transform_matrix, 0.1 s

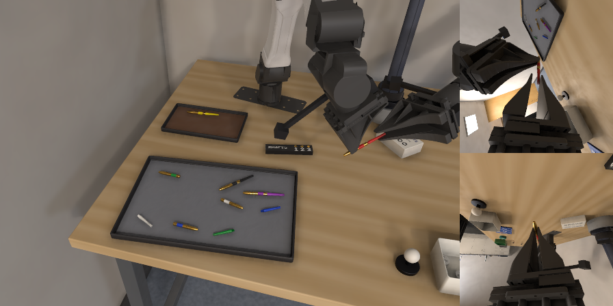R 334 -35 921, -25 53 -81, -80 -59 -14, 5. L 293 11 943, 73 -56 -39, -9 48 -87, 15. Camera 958 11 1398, -69 -33 -64, -43 90 0
right matrix: 0.551 -0.795 -0.252 0.334 -0.611 -0.591 0.527 -0.035 -0.568 -0.137 -0.811 0.921; gripper: 0.005
left matrix: -0.672 -0.094 0.734 0.293 -0.676 0.482 -0.557 0.011 -0.302 -0.871 -0.387 0.943; gripper: 0.015

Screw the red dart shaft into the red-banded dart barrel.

right matrix: 0.551 -0.795 -0.252 0.334 -0.611 -0.591 0.527 -0.035 -0.568 -0.136 -0.811 0.921; gripper: 0.001
left matrix: -0.597 -0.354 0.720 0.292 -0.802 0.273 -0.532 0.011 -0.008 -0.895 -0.446 0.942; gripper: 0.002
